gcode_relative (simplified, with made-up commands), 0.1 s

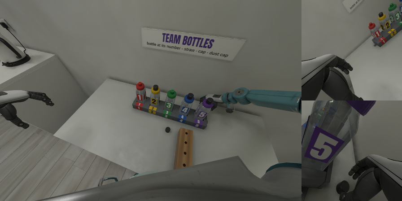R 454 -462 44, 0 0 -100, 86 51 1, 47, tips 15 16 124, 21 78 126, 4 78 125. L 397 373 293, 0 0 -100, -90 43 0, 85, tips 15 3 124, 21 -97 125, 4 -97 125. Base. Camera 127 -13 622, 61 -11 -78, -18 -98 0

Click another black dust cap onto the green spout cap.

T1 G91 G1 X-0.4 Y0.0 Z-5.9 A0.0 B0.0 C0.0 S42.4
T1 M100 (middle) 0.0 -1.0 0.4
T2 G91 G1 X0.0 Y0.0 Z0.0 A0.0 B0.0 C0.0 S84.5
